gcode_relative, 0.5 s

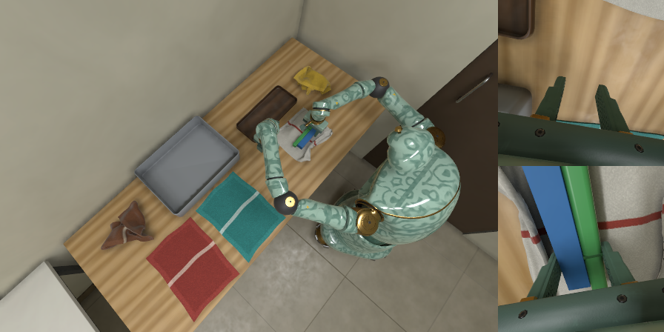R 582 -14 28, 0 -1 -100, 100 5 0, 51. L 655 258 102, -1 2 -100, -100 -1 1, 41. Base. Camera 377 616 1180, 25 -22 -94, -71 -70 -2

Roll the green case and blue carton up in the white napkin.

T1 G91 G1 X17.3 Y0.1 Z3.7 A0.4 B-0.1 C-0.4 S48.7
